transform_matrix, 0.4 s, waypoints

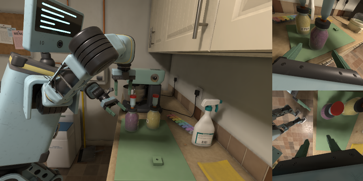R 354 -320 273, 0 1 -100, 91 -41 -1, 59. L 433 -185 97, 25 -87 -42, -96 -27 0, 101. Base. Camera -61 -856 478, 66 70 -27, 74 -67 6
right matrix: 0.407 0.913 -0.001 0.354 0.913 -0.407 0.010 -0.320 0.008 -0.005 -1.000 0.273; gripper: 0.059
left matrix: 0.112 -0.962 0.247 0.433 -0.404 -0.271 -0.873 -0.185 0.908 -0.002 -0.420 0.097; gripper: 0.101
base: 0.000 0.000 0.000

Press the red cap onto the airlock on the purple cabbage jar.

right matrix: 0.401 0.916 -0.007 0.351 0.916 -0.401 0.003 -0.320 0.000 -0.007 -1.000 0.273
left matrix: 0.113 -0.962 0.247 0.434 -0.404 -0.272 -0.874 -0.185 0.908 -0.001 -0.419 0.097
